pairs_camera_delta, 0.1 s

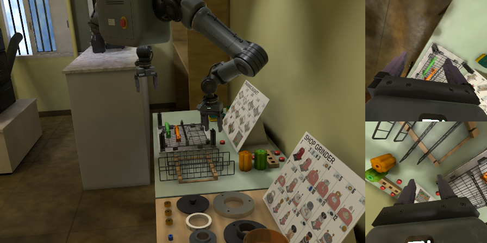R 142 31 1613, 13 92 36, -89 -5 45, 55. L -202 -187 1994, 4 94 33, 90 -18 39, 94. Base. Camera 742, -4 -94 -34

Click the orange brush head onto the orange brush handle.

R: position x=+12 y=+5 z=-10 rotation rx=-0.1 ry=-12.4 rz=-9.7 grip=+12 | L: position x=+0 y=+0 z=+0 | base forward=+0 left=+0 turn_left=+0.0
